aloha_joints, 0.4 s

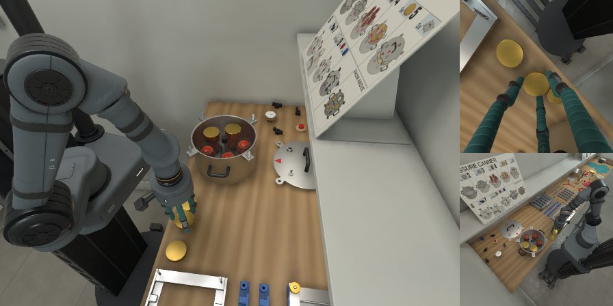R joints 59 -107 22 137 -5 24 -58, 310 60 42, 0 0 -100, -99 -17 0, 58. Torso joints 713. Base. Camera 597 -248 712, -27 65 -72, 94 34 -4
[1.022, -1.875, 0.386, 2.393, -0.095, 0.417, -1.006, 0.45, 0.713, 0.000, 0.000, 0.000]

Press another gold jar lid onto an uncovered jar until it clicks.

[0.795, -1.741, 0.236, 2.157, -0.229, 0.879, -1.053, 0.37, 0.712, 0.000, 0.000, 0.000]
